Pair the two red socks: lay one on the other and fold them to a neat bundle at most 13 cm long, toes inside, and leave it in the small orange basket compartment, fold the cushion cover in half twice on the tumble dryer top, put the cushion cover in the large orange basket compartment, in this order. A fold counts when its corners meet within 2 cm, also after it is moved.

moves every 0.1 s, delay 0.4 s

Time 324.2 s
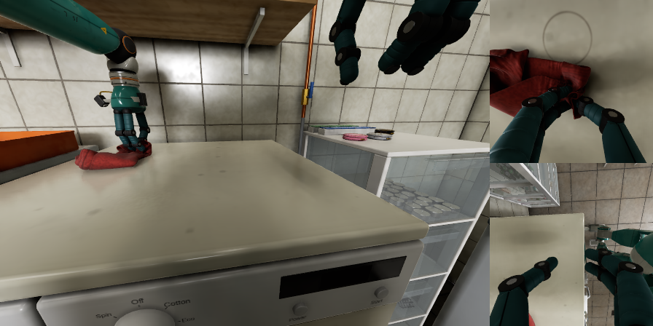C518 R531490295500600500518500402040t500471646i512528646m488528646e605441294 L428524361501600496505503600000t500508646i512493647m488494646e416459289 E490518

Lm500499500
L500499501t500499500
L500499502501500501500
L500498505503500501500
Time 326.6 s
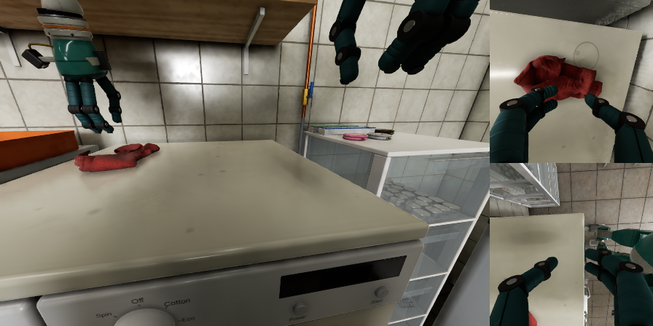C518 R531489295500600500518500402040t500471646i512528646m488528646e605441294 L424507344495596529487471595040t500529645i512472646m488472646e387439264 E490518

L498502503498502500500t500502500i500498500m500498500
L496506508497504501500
L494512514497507501500
L491515519497510502500
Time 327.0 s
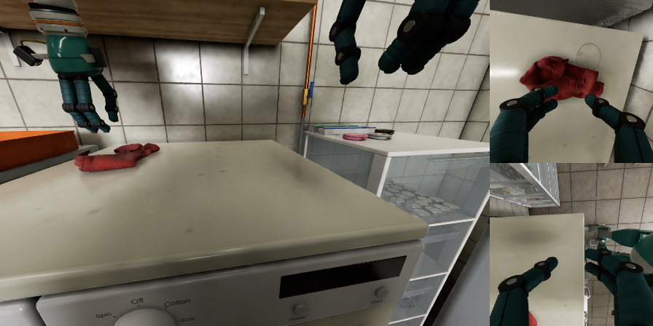C518 R531489295500600500518500402040t500471646i512528646m488528646e605441294 L424506343495596529486471595040t500529645i512472646m488472646e387439264 E490518

L490514521499511503500
L490512522500511503500
L491511522496509502500
L493511519490506500500
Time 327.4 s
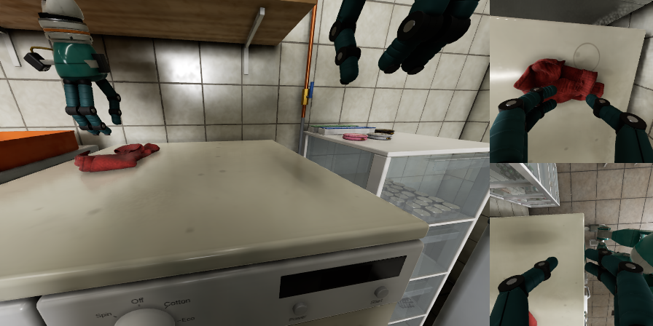C518 R531489295500600500518500402040t500471646i512528646m488528646e605441294 L422510348496597525494475597044t500531645i512470646m488470646e389442268 E490518

L496509512489503499500
L498507506490502498500
L499507503490501498500
L499507503491500499500
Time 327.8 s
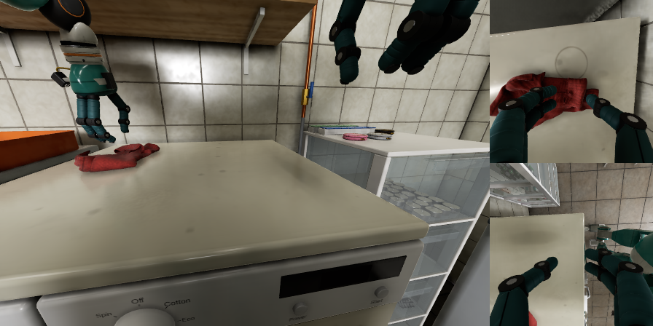C518 R531489295500600500518500402040t500471646i512528646m488528646e605441294 L418515357497598520510481598044t500531645i512470646m488470646e397448277 E490518

L500509502494500500500
L500511501
L499509500
L500506500
